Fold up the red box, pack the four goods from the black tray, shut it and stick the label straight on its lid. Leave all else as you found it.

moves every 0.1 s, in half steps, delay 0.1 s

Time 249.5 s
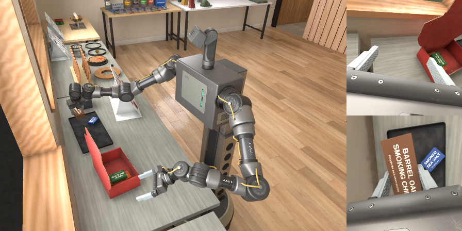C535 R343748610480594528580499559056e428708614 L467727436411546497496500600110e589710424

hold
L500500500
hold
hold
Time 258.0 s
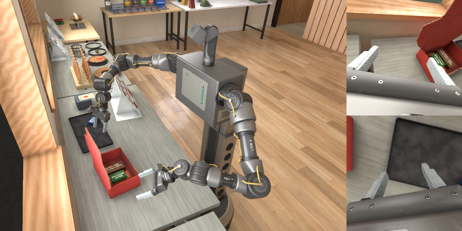C535 R387754574482595475416499555075e421668645 L467725436411546497496500600110e589708425

R447502599500482498500e518486543
R448504604502482500500
R447502599502482500500
R447502601502482500500
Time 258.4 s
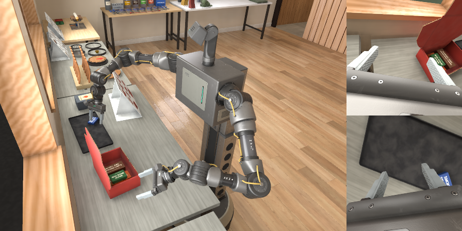C535 R378755593487596474410500544075e425665655 L467725436411546497496500600110e589708425

R447502601502482498500
R449502602502482498500
R452502590502482500500
R470500554
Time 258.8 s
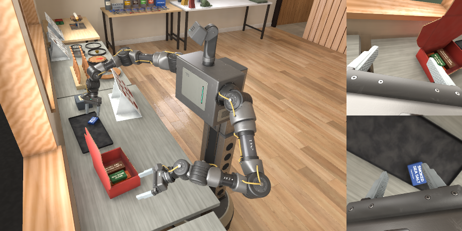C535 R365756617492596473405500530075e425665655 L467725436412546497496500600110e589708425

hold
R500500500502500500500
hold
R500500500500500500496
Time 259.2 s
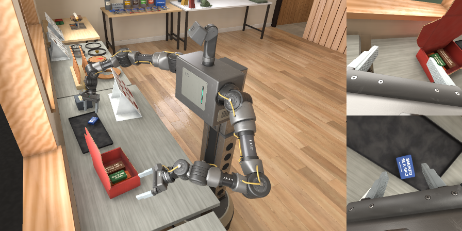C535 R361756624493596473403500526075e424665652 L467725436412546497496500600110e589708425

R500526502500500500500
R499566504502500500492
R502582502
R500572502
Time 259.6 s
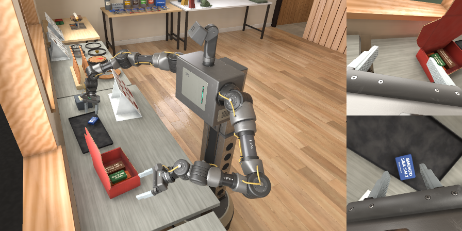C535 R361762624493596473403500525067e423668650 L467725436411546497496500600110e589708425

R500554502500500500500
R502550502
R502536500
R500518500
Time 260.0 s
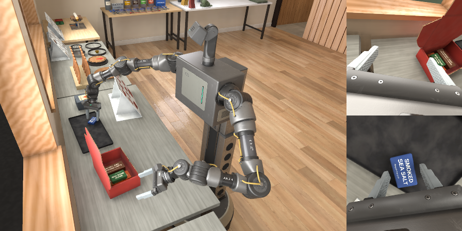C535 R361775625493596474403500525067e423677643 L467725436412546497496500600110e589708425

hold
R500500502500500500460
R500498500500500500460
R500500500500500500460
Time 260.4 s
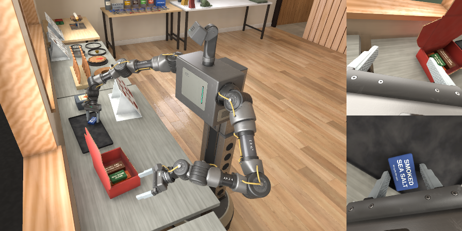C535 R361777625493596474403500525067e423679642 L467725436412546497496500600110e589708425

R500500500500500500460e499492506
R502500500500500500460e499490508
R502500500500500500490e499498504
R500500500500500500490
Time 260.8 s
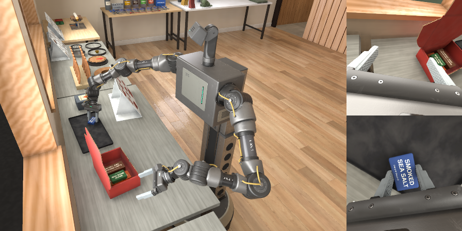C535 R361777625493596474403500525049e422678643 L467725436412546497496500600110e589708425

R500472500500500500490
R500430500
R500426500
R502460500
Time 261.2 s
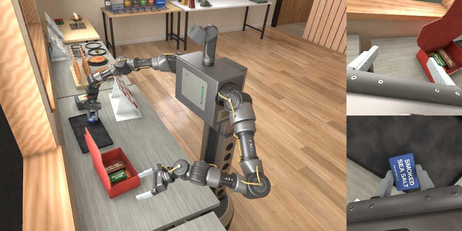C535 R361771625493596474403500525049e423674647 L467725436412547497496500600110e589708425

hold
R498500500
hold
hold
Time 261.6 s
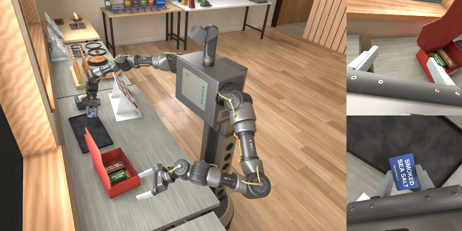C535 R361766625493596474403500525049e423671648 L467725436411546497496500600110e589708425

hold
hold
R502494498500502500500
R505466491500508500500
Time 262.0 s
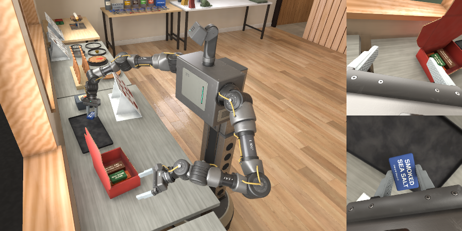C535 R361766625493596474403500525049e423671648 L467725436411546497496500600110e589708425

R512438475500514500500
R526446445500518500500
R543474417500518500500
R549492400500518500500e503496507
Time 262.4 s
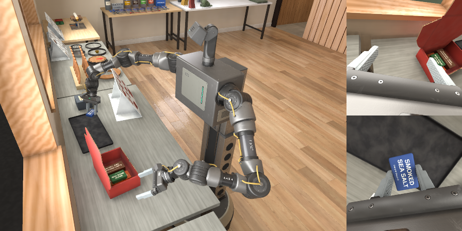C535 R364757619490596475406499534049e425665655 L467725436411546497496500600110e589708425

R549496398498518500500e495496493
R549496400498516500500
R551496402498516500500
R551496400500518498500
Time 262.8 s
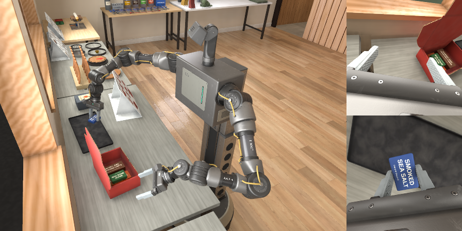C535 R374756599487596476411499546049e425665654 L467725436412546497496500600110e589708425

R549494400500518498500
R549494398500518500500
R549496402500518500500e479504438
R551494400498518500500
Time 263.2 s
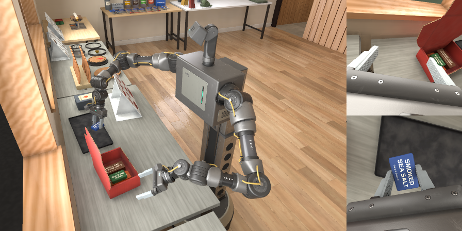C535 R384755578484596478418499557049e421668645 L467725436412547497496500600110e589708425

R551494402500518500500
R551494402500518500500
R551496402500516500500
R551494402500518500500e491504400
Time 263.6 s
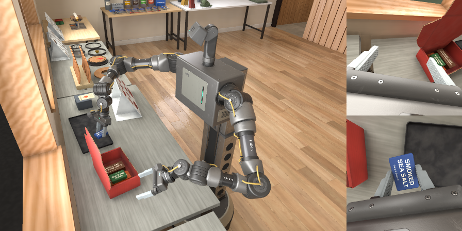C535 R395754557481596480426499567049e417669628 L467725436412546497496500600110e589708425

R551494402500518500500e495502394
R551492402500518500500e502502393
R554492405500518500500e508502392
R555492403500518500500e515492383
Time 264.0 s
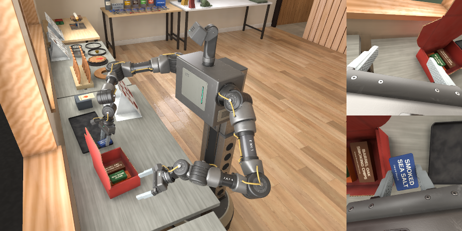C535 R405753537479596483435499576049e416670607 L467725436412546497496500600110e589708425

R553496405500516500500e521482384
R546512406500512500500e528494393
R539536413500508500500
R525562437
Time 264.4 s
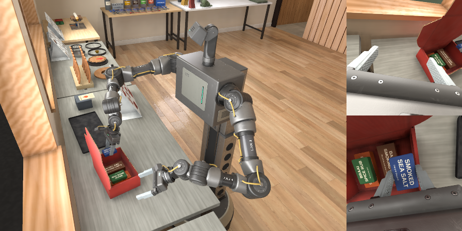C535 R415752519477596485444500583049e420669583 L467725436412546497496500600110e589708425

R513580464
R504574486
R500554498498500502514
R500526502
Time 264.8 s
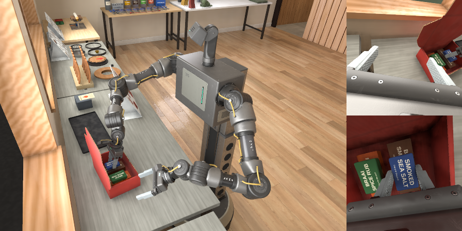C535 R420768507477596486446499584049e427679572 L467725436412546497496500600110e589708425

hold
hold
hold
hold
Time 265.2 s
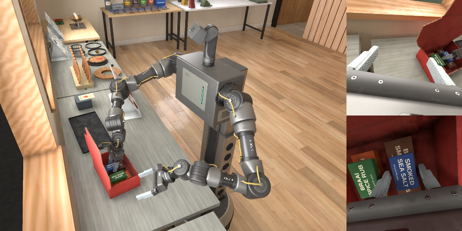C535 R420771507476596486446499584063e427681573 L467725436411546497496500600110e589708425

R500498502 L500496500
R500488502e502492502 L500486500e502486500
R500472500e502476502 L500472500e502472502
R500458500e500460500 L500458500e502460502
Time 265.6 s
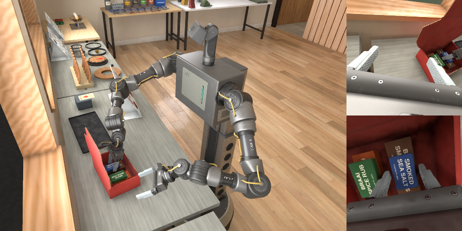C535 R420769507476596486446499584063e427680573 L467723435411546497496500600110e589707424

R500448500e498452500 L500448502e500452498
R500442500e498448502 L500442502e499446496
R500446500e498450502 L500446500e501450496
R500452500e500454500 L500452500e500454498
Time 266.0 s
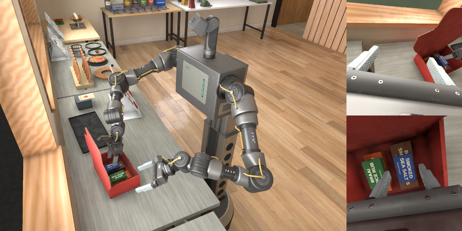C535 R420758507476596485446500584063e427671573 L467712436411546497496500600110e589697424

R500458502e500456500 L500458500e502456500
R500456500e500454500 L502456500e502456500
R500456500e500456500 L502458500e502456500
R500454500e500456500 L500456502e500456500
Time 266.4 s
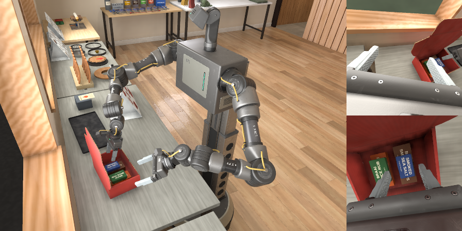C535 R420749507476596485446500584063e427661573 L467703435411546497496500600110e589687424

R502456500e500456500 L500456502e500456500
R500458500e500458500 L500456500e502458500
R500464500e502460500 L500462500e504460503
R500476502e502468500 L500474500e503470505
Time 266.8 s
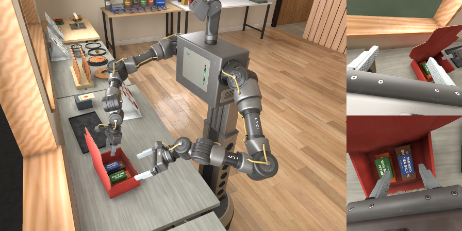C535 R420740507476596485446500584063e427652573 L467694435411546497496500600110e589678424

Re502486500 Le503486505
R500498500
hold
hold
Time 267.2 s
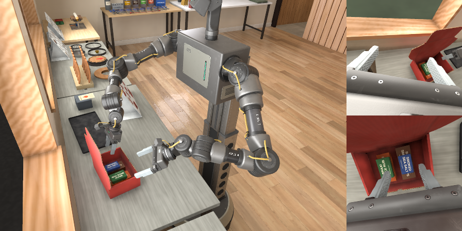C535 R420738507476596485446499584063e427648573 L467692436412546497496500600110e589674425

hold
hold
Re501510504
Re504528511
Re508542515
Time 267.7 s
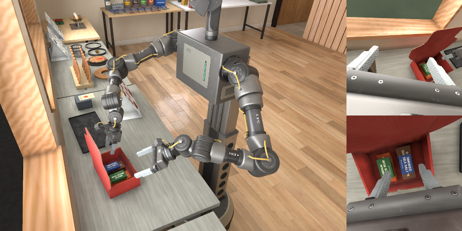C535 R420737507476596485446500584063e427649573 L467692436411546497496500600110e589674425

Re510544514
Re512542512
Re515542510
Re517542509
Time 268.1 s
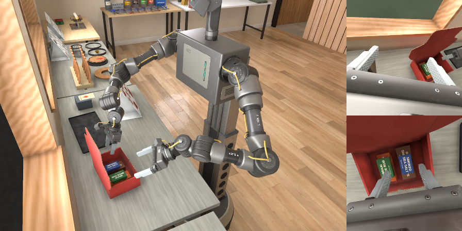C535 R420738507477596485446500584063e430658576 L467692436412546497496500600110e589674425

hold
R500500500500500500500
hold
hold
R482490513493494509540 L477526519501494494500
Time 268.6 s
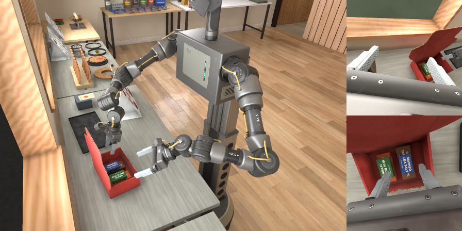C535 R420738507477596485446500584063e432663577 L467692436412546497496500600110e589674425

R462480527485488516540 L452552537502488486500
R450476537483486520540 L436564551503486482500
R448478539481486519540 L436562551503486482500
R450478535481486519530 L440562550503486482500
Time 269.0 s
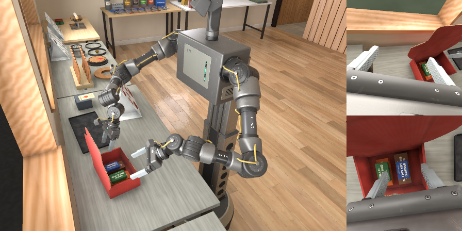C535 R414734511469592476441501581080e428663589 L459700441416553492490499599110e577681429

R455476532481486519500 L445562546503484482500
R455472530481486521500 L447562545503484482500
R453474533483484522500 L445564546505484482500
R452476535483484520500 L442562548503486482500
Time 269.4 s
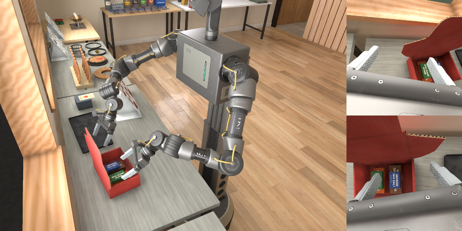C535 R404729518459583461433502574110e424663609 L447713451424563484479499598110e559689439

R457478532481486517500 L445556544502486484500
R473484520486492512500 L466536527501490490500
hold
hold
